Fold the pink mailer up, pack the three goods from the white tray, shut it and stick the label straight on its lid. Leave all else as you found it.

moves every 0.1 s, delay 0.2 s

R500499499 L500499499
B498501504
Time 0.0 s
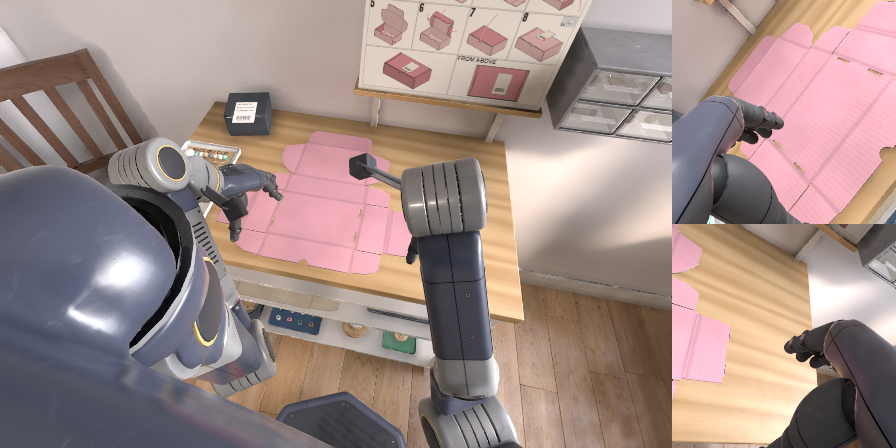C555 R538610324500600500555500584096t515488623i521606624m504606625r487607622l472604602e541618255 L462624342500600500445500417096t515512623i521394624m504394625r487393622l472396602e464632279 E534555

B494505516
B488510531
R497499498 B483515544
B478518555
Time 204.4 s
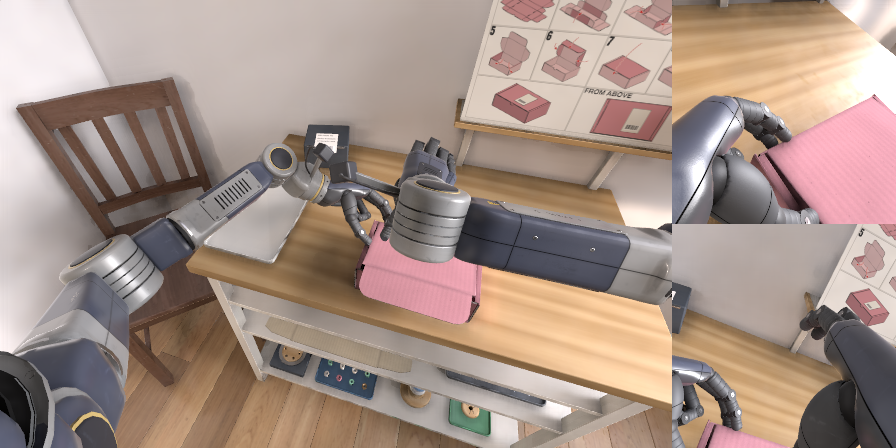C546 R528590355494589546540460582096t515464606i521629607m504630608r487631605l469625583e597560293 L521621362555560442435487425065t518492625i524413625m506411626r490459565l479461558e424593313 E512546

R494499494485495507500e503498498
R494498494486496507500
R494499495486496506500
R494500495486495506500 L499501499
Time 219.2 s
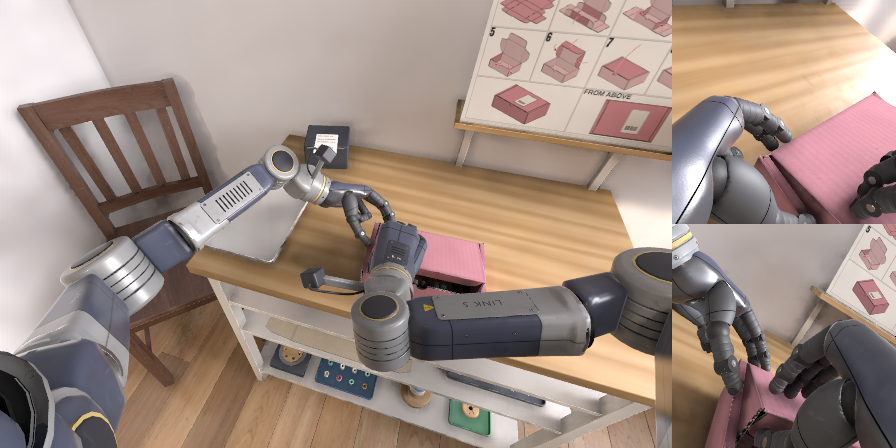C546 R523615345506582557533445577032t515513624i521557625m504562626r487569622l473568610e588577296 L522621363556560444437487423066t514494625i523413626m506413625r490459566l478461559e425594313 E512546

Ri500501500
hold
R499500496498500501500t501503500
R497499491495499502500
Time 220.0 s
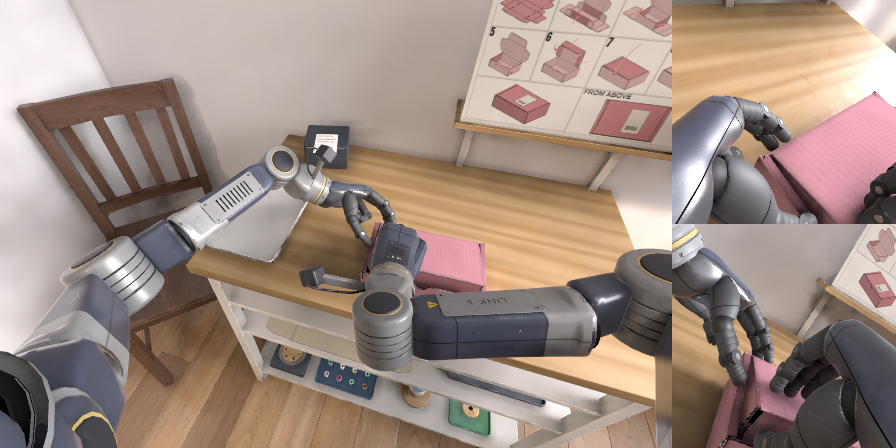C546 R522615342503587550533452581034t515512624i521559625m504563626r487569622l473568610e589577295 L522622363556560444437487423067t516494624i523413625m506413625r490459566l478461559e425594313 E512546

R500504497483497506500t500506500i500515501m500514499r500506500l500509500e509500494
R500505499483497506500m501516499
R501505500483498506500m501511500 L499497502
R501506500483498506500m501507500 L497493508t499499500
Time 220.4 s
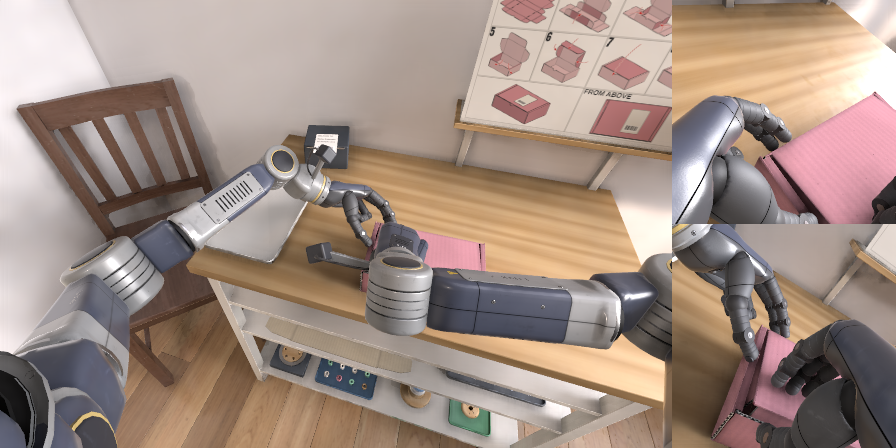C546 R520617338494596526533477592035t515519624i521568626m504569625r487572622l473573610e592577293 L522621363556560444437487423067t516494625i523413626m506413625r490459566l478461559e424594313 E512546

R501507501485498505500 L491486512
R501510500488498504500m500502501 L481479514t500500499
R500511499491498503500m500502502 L480481512t500501499
Ri500501500m499502503 L490491505
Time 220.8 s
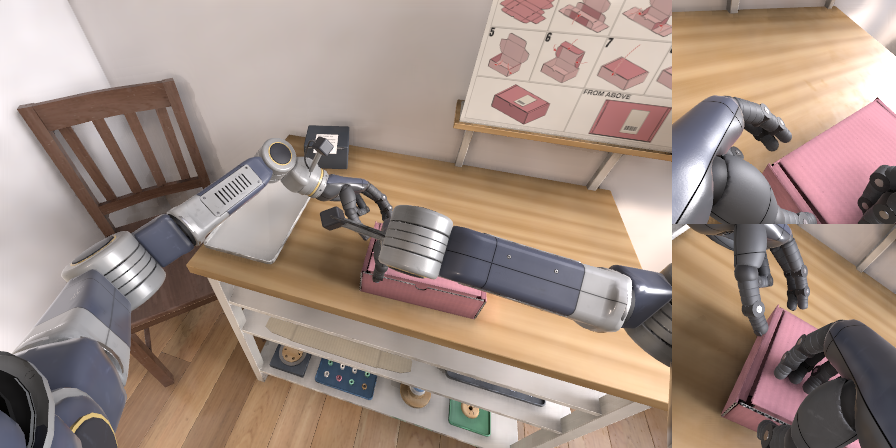C546 R520618339486599502531502595041t515520624i521574626m505577623r488575621l473576610e594579292 L519618366556560444437487423066t515493625i523413626m506413625r490459566l478461559e425592315 E512546

Rm499501503
Rm499501504
Rr500503502 L500500500
R503502494497500502500e505499497 L498501498501496500500
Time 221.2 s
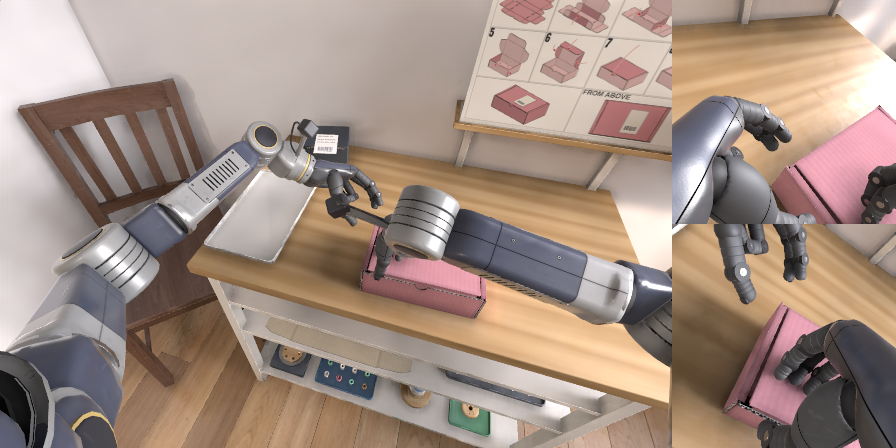C546 R521617339485599497529508595039t515520624i521573625m504576623r487573621l473576610e595579292 L514613369556560444437487423066t515494624i523413626m506413625r490459566l478461559e424589315 E512546

R510482492498500503500m499502504e512491494 L495503494503489500500e478507486
R524474491500499507500m499500503r500501500e527497480 L493504491504484500500e471509479
R538480489503498512500m500498500r500499499e543513457 L492503488504482499500e471509477
R547493487505497516500m500497498e548528437 L493503488504482499500
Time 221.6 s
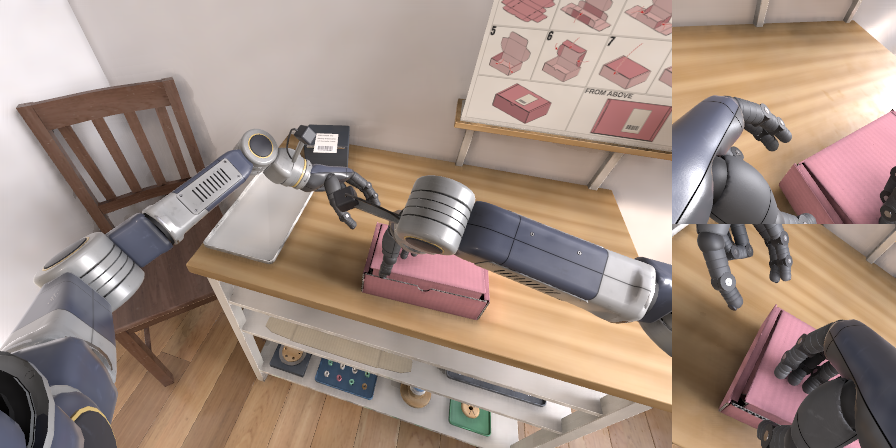C547 R524612337482598496528509595041t515520624i521574626m504577627r487576623l473576610e597576290 L513615368562562452446489416066t515494624i523413626m506413625r490459566l478461559e419590311 E512546

R550500487506497517500e540535425 L494504489504482500500
R549503488506497517500e527537421 L494507489504482500500
R548504488506497517500e513536422 L493509487504483500500
R548504488506497517500 L494517484503486500500
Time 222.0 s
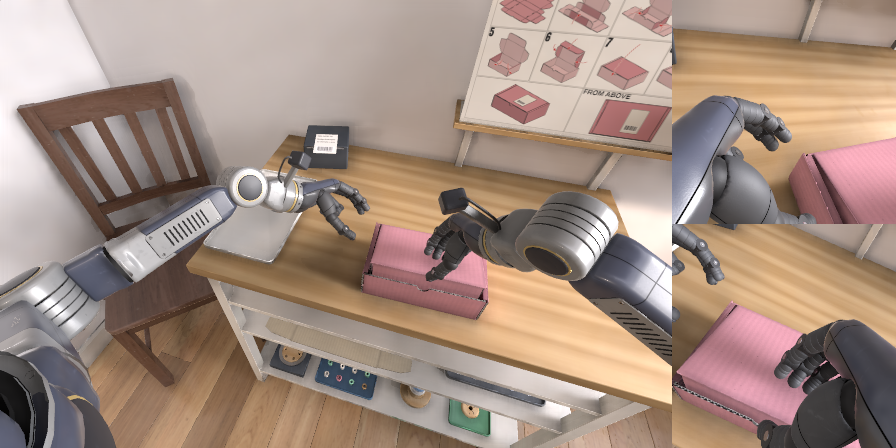C546 R543609332459591502522508597039t515520624i521574626m504574626r487574622l473576610e616587265 L510617365573564476472495404067t515494624i523413626m506413625r490459566l478461559e406593302 E512546

R548504488506497517500 L498529479502490500500
R549506489506497516500 L501527482502494500500
R548509489506496516500 L501513492501497500500
R538520491505497513500
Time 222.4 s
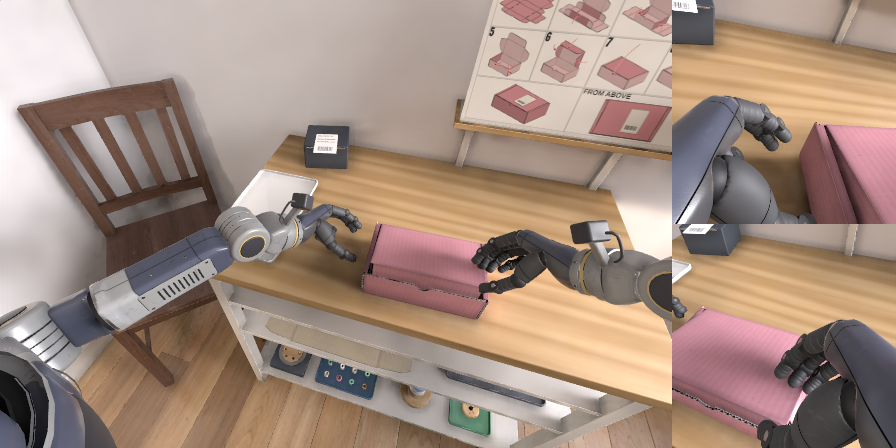C546 R564610328436577507516504599039t515520624i521574626m503574625r487574622l473576610e617602233 L509626358576564493491500400067t515494624i523413626m506413625r490459566l478461559e402601292 E512546

R522536494503498507500e479520485
R508535497501499503500e485514492 L499500499
R501517498
hold
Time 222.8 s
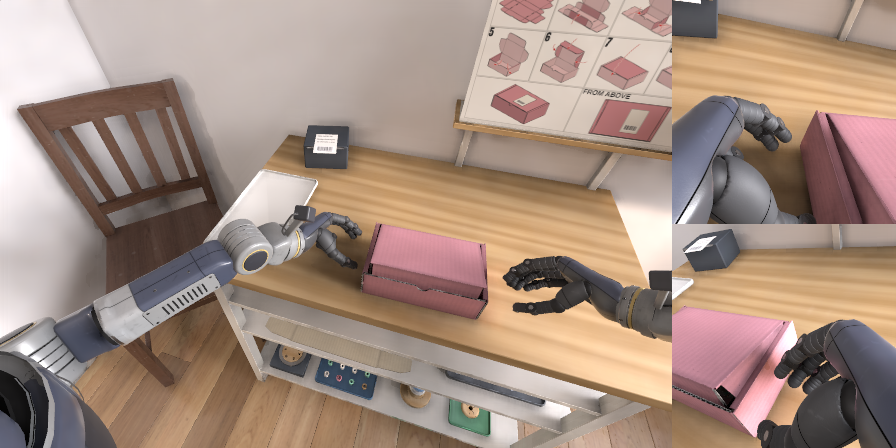C546 R577621325424564509512500599039t515520624i521574626m503574625r487574622l473576610e607613221 L509628357576564494492500400067t515494624i523413626m506413625r490459566l478461559e403605288 E512546

hold
hold
Rt504502501i500504500m501501500
Rt529516498i502522499m500512502r500505501l500501500
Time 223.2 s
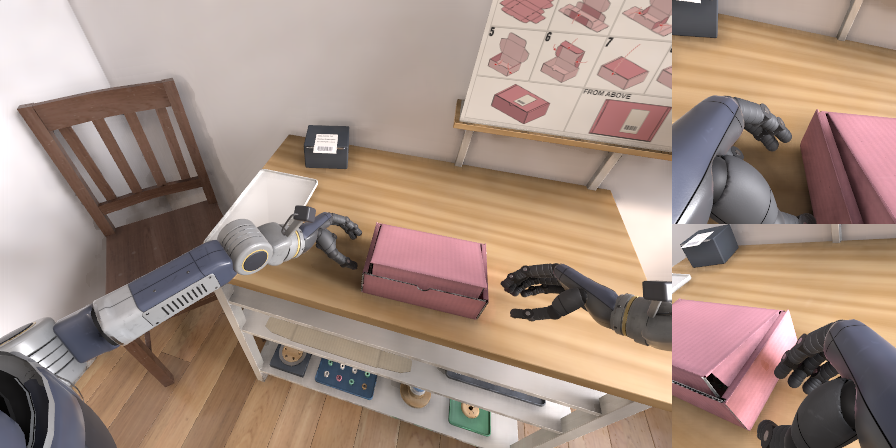C546 R578624325424564509512500599039t515520624i521574626m503574625r487574622l473576610e606614220 L509628357576564494492500400067t515494624i523413626m506413625r490459566l478461559e403605288 E512546

Rt548537485i504547489m500532502r498525501l497510498
Rt547556468i505555479m500563488r497545494l492525493
Rt519563456i504541477m501562477r496556480l489538482
Rt491552461i502521484m501537481r497543477l491535478
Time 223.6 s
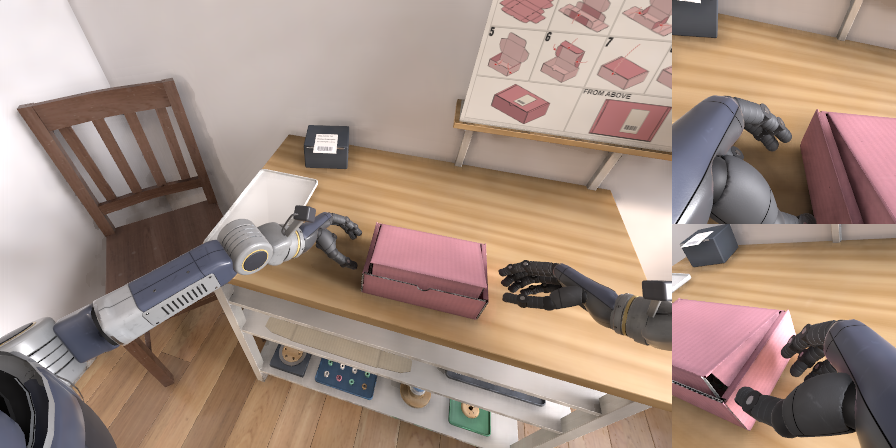C546 R577624325424564509512500599045t555543618i524609621m504597628r486590624l471582609e606614220 L509628357576565494492500400067t515494624i523413626m506413625r490459566l478461559e403605288 E512546

Rt489527478m500512491l496519485
Rt495508494i499499501m500501500l499505494
Rt500493506i493477518m499482511r500493506l500498501
Rt494479513i490445527m499429513r502455520l501482512
